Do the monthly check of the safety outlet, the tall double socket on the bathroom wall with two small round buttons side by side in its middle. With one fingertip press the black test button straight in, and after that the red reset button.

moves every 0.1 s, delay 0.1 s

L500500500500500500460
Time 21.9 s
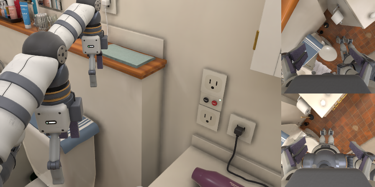C530 R461598353500600500507500400120e440572298 L464598446500600500507500400120e433574397

L505500496500498500460
L513501490499494499460e501501498
L525502482500490498500e502502497
L534503477500486497500e506505496
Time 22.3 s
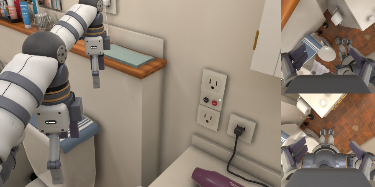C530 R461598353500600500507500400120e440572298 L467598444500600500512500401118e433574396

L543505476502484496460e513510495
L550506477504482495460e517513494
L553509480506482494468e519515494
L553511484508483492500e519517493
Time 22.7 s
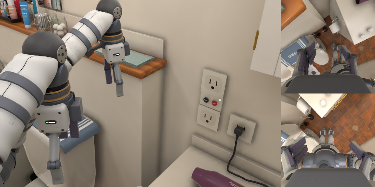C530 R461598353500600500507500400120e440572298 L484600434504600505534503406069e437578395

L550514489511485491500
L548514493513487490500
L543514497514488489500e506508490
L540514500515489489500e496499493
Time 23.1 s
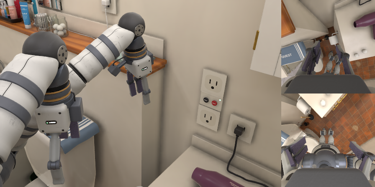C530 R461598353500600500507500400120e440572298 L501605430511598519551511415048e445585392

L535513502515491488500e490493493
L532511502516493487500e489493492
L528511503516494486500e490493491
L525510504517495486500e489494491
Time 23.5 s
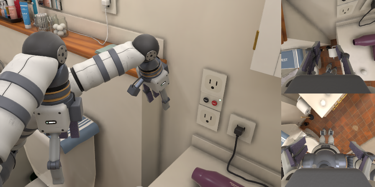C530 R461598353500600500507500400120e440572298 L517611431523588542565518427048e443584390

L522509505516495486500e489494492
L519509505516496486500e491495492
L517508505516497485500e491495493
L515508505516497485500e493497494
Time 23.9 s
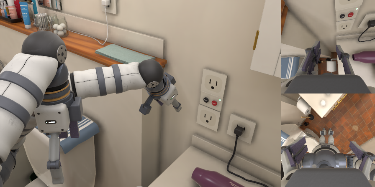C530 R461598353500600500507500400120e440572298 L525615433534572561574520436048e440582387

L513507505515498485500e495498495
L512505505515498484500e497499496
L510506505514499484500e499500497
L509506505514499484500e502502498
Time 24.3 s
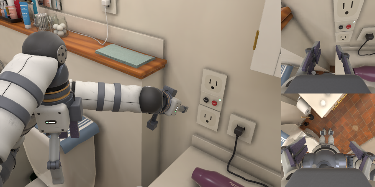C530 R461598353500600500507500400120e440572298 L530618435544550575580516442048e438582385

L508505505514499484500e504504498
L507505504514499484500e507507499
L506505503513500485500e508508499
L505503502511500486500e509508500
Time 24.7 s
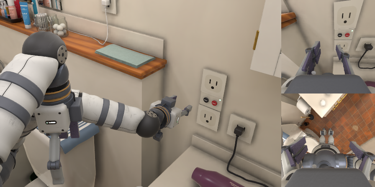C530 R461598353500600500507500400120e440572298 L534620436551525582584508446048e440583385

L503501502508500488500e508507500
L502502501506500490500e507507500
L501502501505500493500
Le504502503
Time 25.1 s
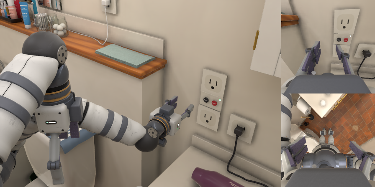C530 R461598353500600500507500400120e440572298 L535621437553508584584501446048e443586385

hold
L500500501500500499500
hold
hold
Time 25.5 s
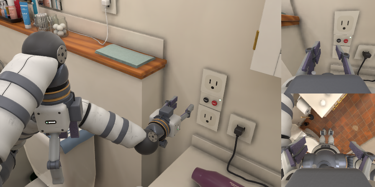C530 R461598353500600500507500400120e440572298 L535621437554505584584500446048e444587386

hold
L505501504e505501510
L510503509e510502520
L517505516500500501500e516505529
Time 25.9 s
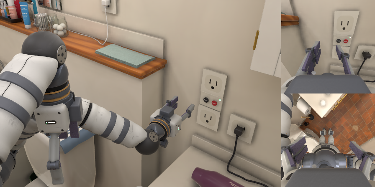C530 R461598353500600500507500400120e440572298 L536621438554505584584500446048e445587386

L520504520e518508533
L521504522e519512532
L520505522e515513525
L517502519
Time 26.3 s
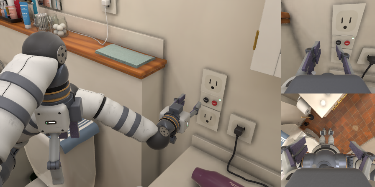C530 R461598353500600500507500400120e440572298 L544623445553506585585500447048e451590398

L512500513
L508500509
L506500507
L505500505
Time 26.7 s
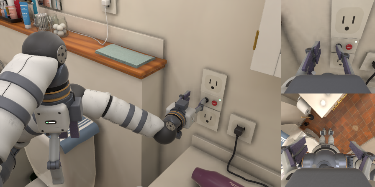C530 R461598353500600500507500400120e440572298 L548623451553506585585500447048e455594403

L504500504
hold
hold
hold
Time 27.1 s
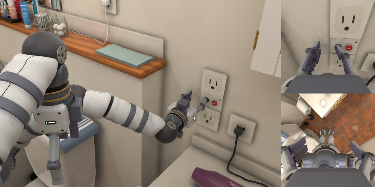C530 R461598353500600500507500400120e440572298 L549623451554505584584500446047e456595404

L497500498
L494500494
L494500489
L497500486
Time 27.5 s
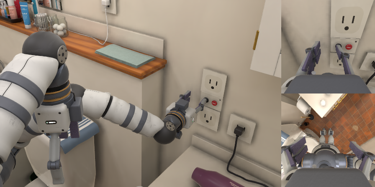C530 R461598353500600500507500400120e440572298 L548623450554505584584500446048e455594403

L504500485
L509500486
L512500489
L513500493
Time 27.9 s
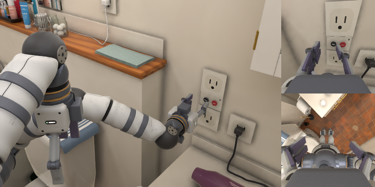C530 R461598353500600500507500400120e440572298 L550623445553506584585500447048e456595401

L511500500
L509500505
L506500507
L506500506
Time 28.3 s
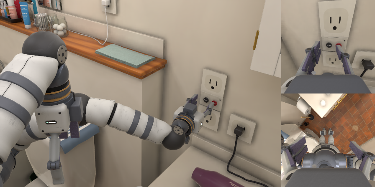C530 R461598353500600500507500400120e440572298 L554623445553506585585500447048e458600401

L505500505
L504500505
hold
hold
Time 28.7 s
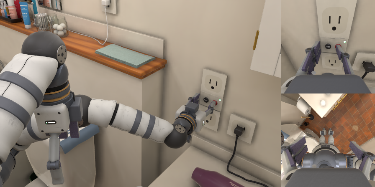C530 R461598353500600500507500400120e440572298 L555623446554505584584500446048e460602402

hold
L497500499
L493500494500499500540
L487499486500499500540
L482496479500499500540
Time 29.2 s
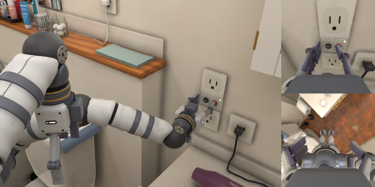C530 R461598353500600500507500400120e440572298 L554623445554505584584500446048e459600401

L477493473500500500540e485479489
L475492471500500500540e484478495
L477491473500499500532e486482498
L480491477500499500500e488485500
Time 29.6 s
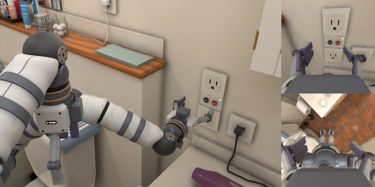C530 R461598353500600500507500400120e440572298 L546621436554505584584500446099e453593397

L485494482e492490502
L490496488e495494503
L495498495
hold
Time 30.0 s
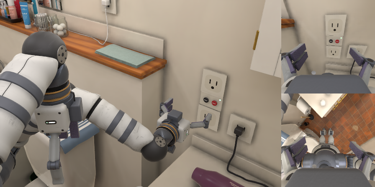C530 R461598353500600500507500400120e440572298 L540618428554505584584500446120e450588398

hold
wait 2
L500500499
hold
hold
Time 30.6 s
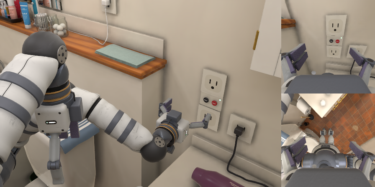C530 R461598353500600500507500400120e440572298 L539618428553505584585500447120e449588398

hold
hold
hold
hold
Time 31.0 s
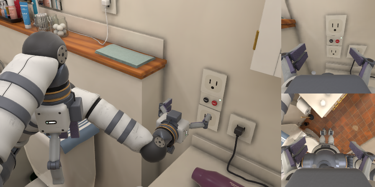C530 R461598353500600500507500400120e440572298 L539618428553505584585500447120e449588398

hold
hold
hold
hold
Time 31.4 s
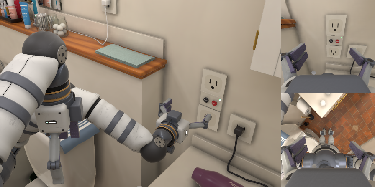C530 R461598353500600500507500400120e440572298 L539618428553505584585500447120e449588398

done
